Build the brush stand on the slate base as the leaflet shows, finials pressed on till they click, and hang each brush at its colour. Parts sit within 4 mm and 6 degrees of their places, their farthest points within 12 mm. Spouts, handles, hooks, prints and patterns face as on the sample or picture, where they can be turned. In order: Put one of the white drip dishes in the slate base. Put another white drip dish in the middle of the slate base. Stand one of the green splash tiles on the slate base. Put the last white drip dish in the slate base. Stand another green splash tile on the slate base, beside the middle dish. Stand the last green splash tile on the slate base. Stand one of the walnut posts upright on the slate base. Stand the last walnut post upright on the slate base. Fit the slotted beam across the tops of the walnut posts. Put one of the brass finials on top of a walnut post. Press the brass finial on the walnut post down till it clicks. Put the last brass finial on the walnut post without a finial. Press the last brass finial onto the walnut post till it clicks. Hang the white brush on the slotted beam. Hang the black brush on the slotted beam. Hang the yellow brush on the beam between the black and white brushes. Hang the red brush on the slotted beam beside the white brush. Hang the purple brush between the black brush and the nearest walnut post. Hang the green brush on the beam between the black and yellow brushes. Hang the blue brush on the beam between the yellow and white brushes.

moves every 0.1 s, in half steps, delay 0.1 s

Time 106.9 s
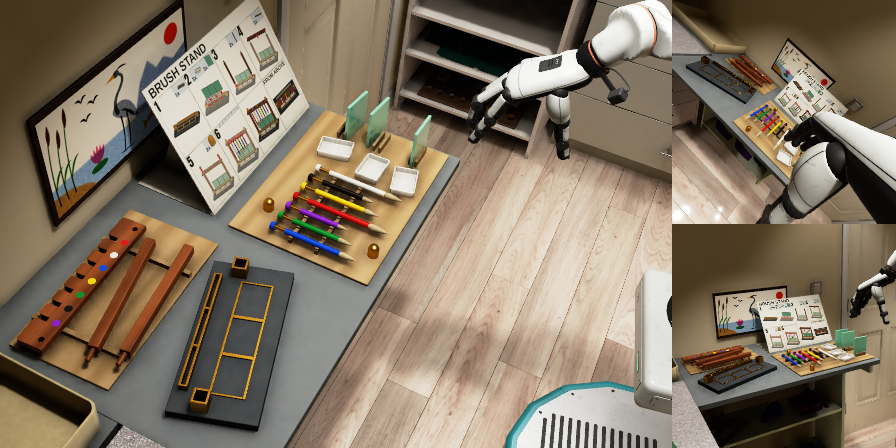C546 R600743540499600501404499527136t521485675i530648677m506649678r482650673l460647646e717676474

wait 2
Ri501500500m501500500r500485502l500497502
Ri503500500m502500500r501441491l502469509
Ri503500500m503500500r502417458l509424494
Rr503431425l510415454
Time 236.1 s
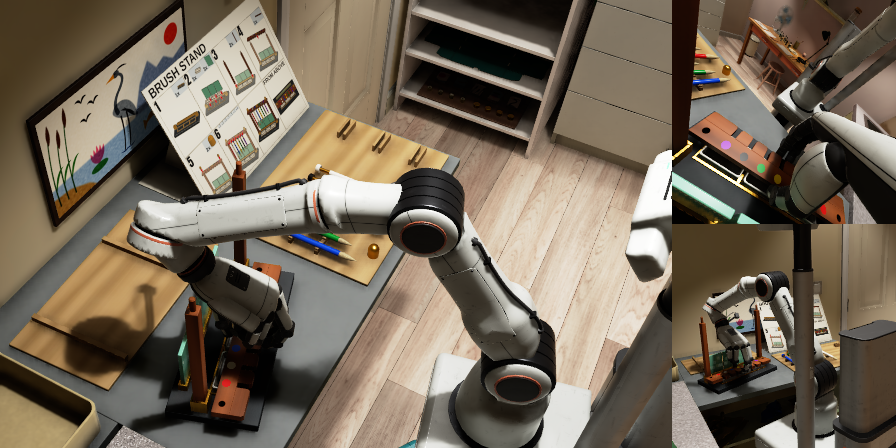C546 R480798468499600500599501485048t521531676i533600678m509600678r486560580l469560572e544702451

hold
hold
R502500500t501516497i499492499m500492498
R504502501t499500500i500499500m500499500
Rt500499500i500501500m500501500
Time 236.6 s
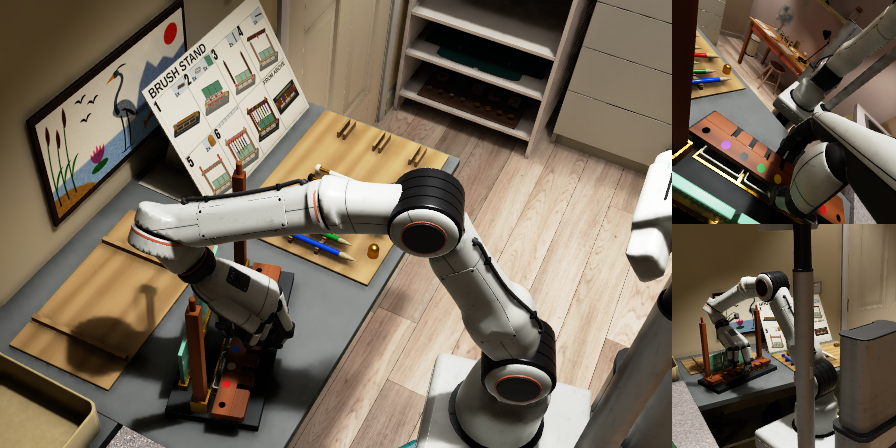C546 R480799468499600500599501485048t521531676i533600678m509600678r486560580l469560572e544702451

Rt500498500i500501500m500501500
Rt500498500i500502500m500502500
R502498500t500497500i500502500m500502500
R502484500t500492500i500508499m500509499r500499502l501497503
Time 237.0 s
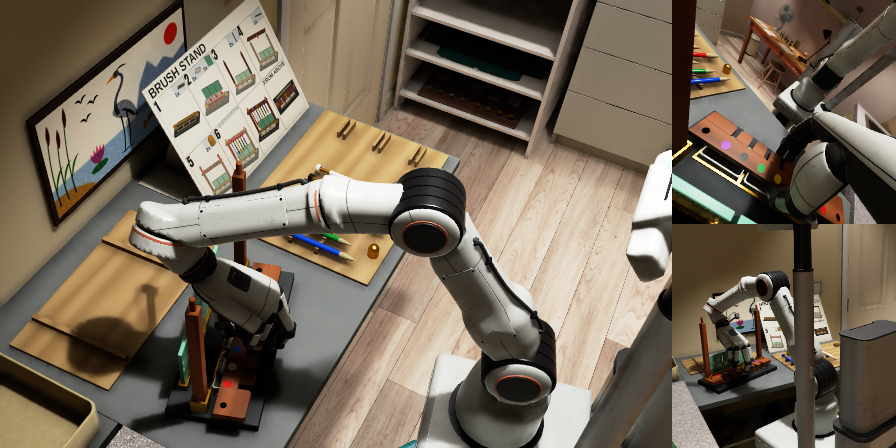C546 R480799468498600500599501485054t521528676i534603678m509603678r486560580l469560572e544702451

R502466500500496500500t500494500i500507499m500507499r500497509l500498504
R501462506502486500500t500497500i500505500m500505500l501497508
R500468510502472500500r500499505
R499480514500460500500r500500503l501500504
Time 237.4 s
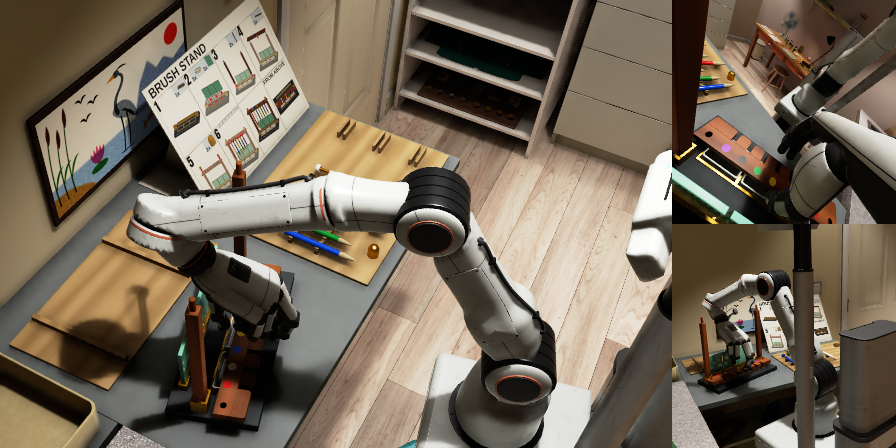C546 R480792469498600500600502492067t521522676i534610678m509610678r486557588l469556579e546701451

R496490516502452500500r500500503l500500502
R496494517502450500500l500500503
R494492515502448500500r500500503
R492486515502448500500r500500503l501500502
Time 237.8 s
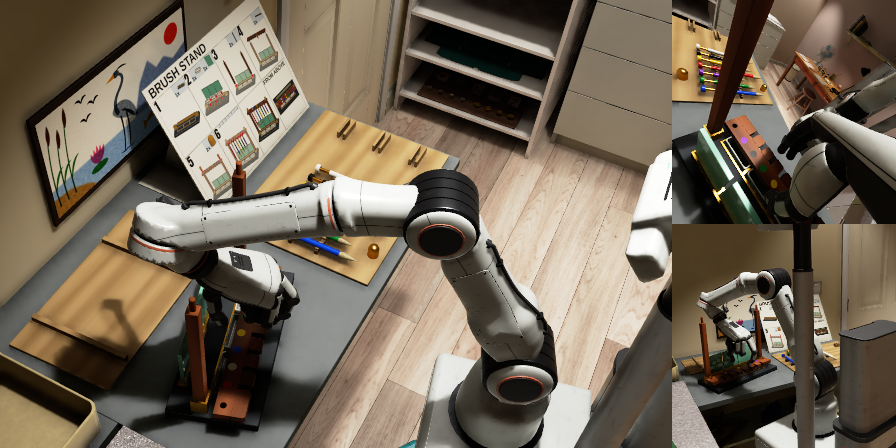C546 R479790473498600499596502528067t521522676i534610678m509610678r486557591l469556583e548699448

R489480512502448500500
R487478511502448500500
R487476511502448500500
R485472509502448500500
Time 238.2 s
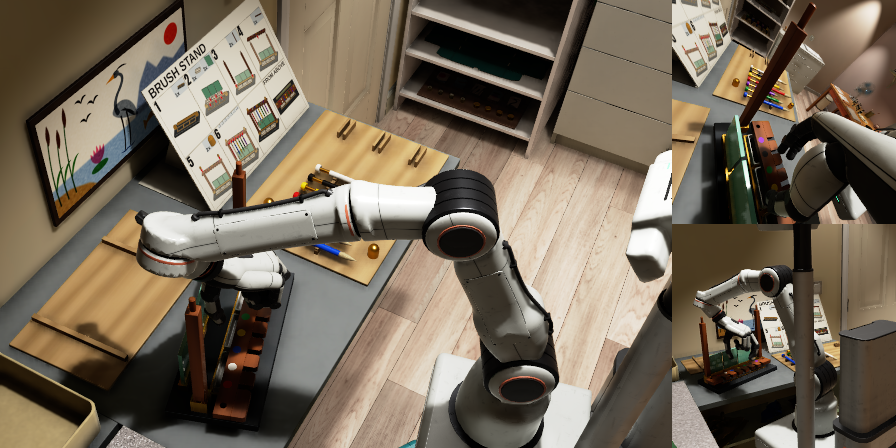C546 R476786475499600499577501564067t521522676i534610678m509610678r486557594l470556584e553697445

R485470509502448500500
R484470508501450502500
R484470508501450502500
R484470508501448502500
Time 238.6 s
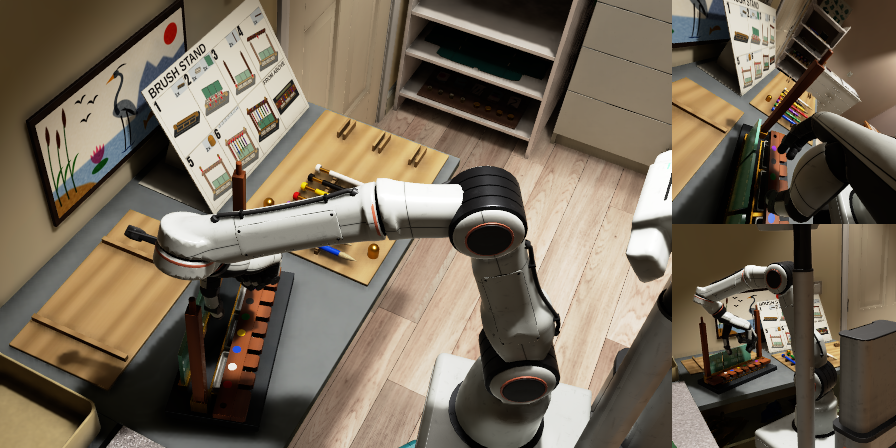C546 R472780477499600500546501589067t521522676i534610678m509610678r486557594l470556584e561693444

R484470508501448502500
R484468508501450502500
R484468508501450502500
R484470508501450502500
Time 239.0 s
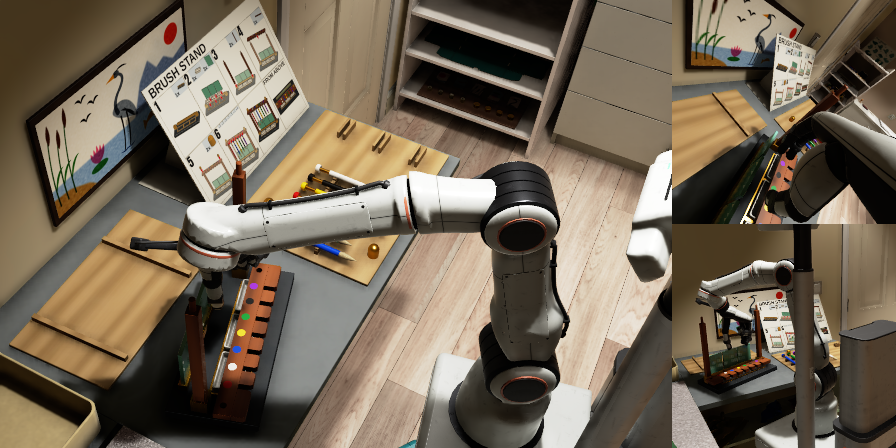C546 R468774479499600500507500600067t521522676i534610678m509610678r486557594l470556584e571690443

R484470508501450502500
R484470508500448502500
R483468510500448502500
R485468511500450502500
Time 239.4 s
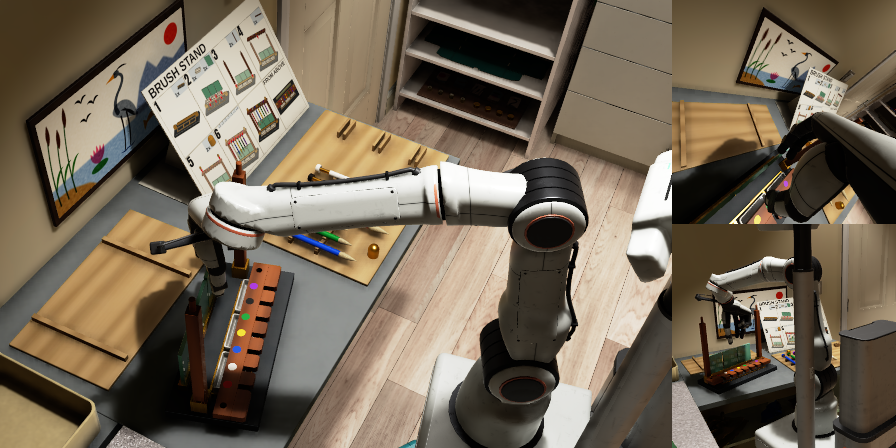C546 R464768481499600500468499595067t521522676i534610678m509610678r486557594l470556584e580689444

R486470507499448504500
R488476505501448504500
R493482502501450504500
R503492497499450504500
